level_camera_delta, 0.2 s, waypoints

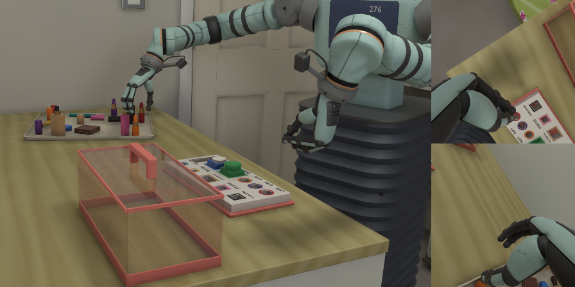R -198 297 1391, 0 100 0, -69 0 -73, 48, tips 13 9 105, 20 70 105, 6 69 105. L 136 229 861, -60 48 64, -33 -88 35, 0, tips 10 -34 103, 18 -39 104, 3 -41 105. Base. Camera 1195, 1 27 96, 100 -4 0

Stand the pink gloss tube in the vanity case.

R469496537500496500499t500501500i500500500m500500500 L500500500t500498499i500499500m500501499 B500500500
